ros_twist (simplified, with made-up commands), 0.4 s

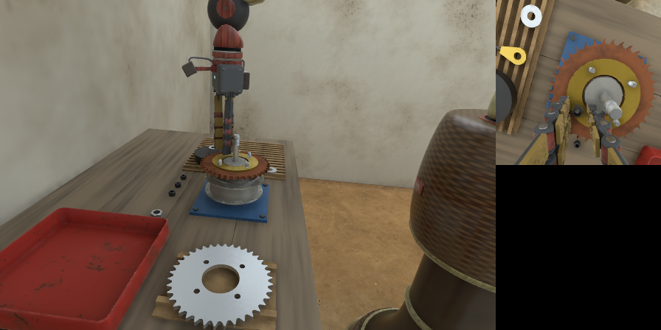R 679 152 133, -1 0 -100, -53 85 1, 22. Camera 465 744 356, 23 -89 -40, -96 -28 6

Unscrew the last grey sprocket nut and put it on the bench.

twist: {linear: {x: 0.000, y: 0.001, z: 0.002}, angular: {x: 0.00, y: 0.00, z: 0.00}}
gripper: {position: 0.008}
